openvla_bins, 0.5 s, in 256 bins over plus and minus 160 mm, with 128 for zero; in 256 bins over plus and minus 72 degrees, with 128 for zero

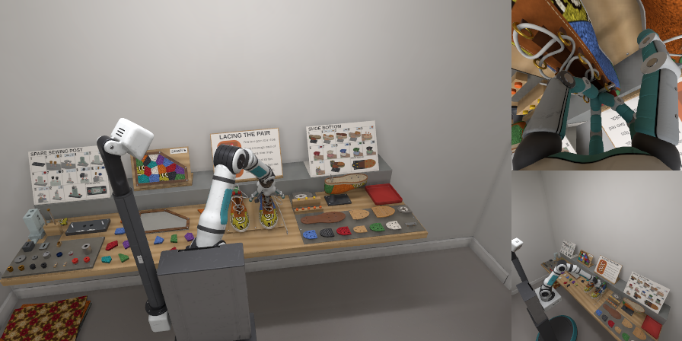R 58 128 1832, 3 42 91, -9 -90 42, 1, tips 0 -10 132, 89 -29 145, 7 8 133, -4 3 134, -89 -29 145. Base. Camera 1203, -5 -85 -53

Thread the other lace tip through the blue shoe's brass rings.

124 129 129 131 118 133 0 128 128 128 128 128 128 128 128 128 128 128 128 128 128 128 128 128 128
